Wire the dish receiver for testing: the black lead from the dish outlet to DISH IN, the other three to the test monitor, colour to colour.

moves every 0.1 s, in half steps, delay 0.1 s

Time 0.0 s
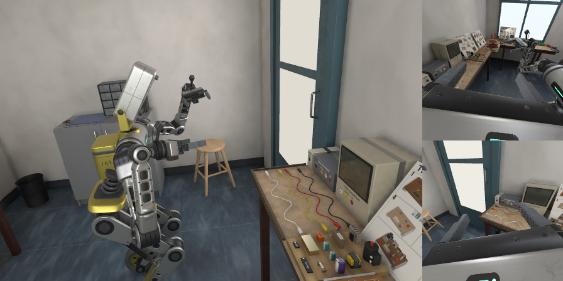C521 R481588476583510555556477420110e432653434 L479574580527512405405516475110e434630652

hold
R500498500 L500498500
R500490500e500490500 L500490500e500490500
R500480500e500480500 L500480500e500478500
R500470500e500470502 L500468500e500468500
R500460500e500460500 L500460500e500460500
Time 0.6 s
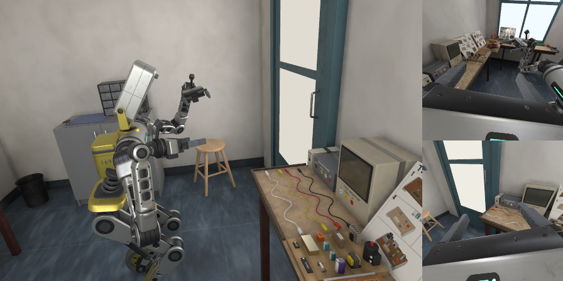C521 R481585476583510555556477420110e432651434 L478571580527512405405516475110e435627652

R500452500e501450496 L500452500e502454500
R500448500e503446492 L500448500e504450499
R500454500e501452494 L500454500e502454500
R500458500e500458498 L500458500e500460500
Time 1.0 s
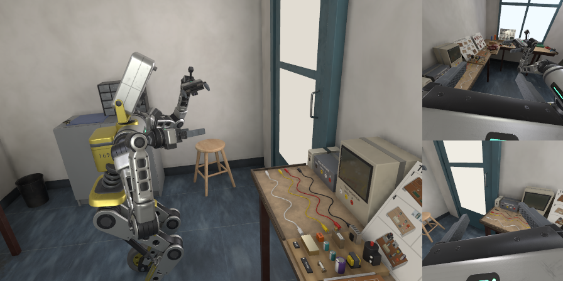C521 R481575476583511555556477420110e433640433 L479561580527513405405516475110e435618652

R500462500e498464502 L500464500e498464500
R500460500e500462502 L500462500e500462500
R500458500e500460500 L500458500e500458500
R500460500e500460502 L500458500e500458500
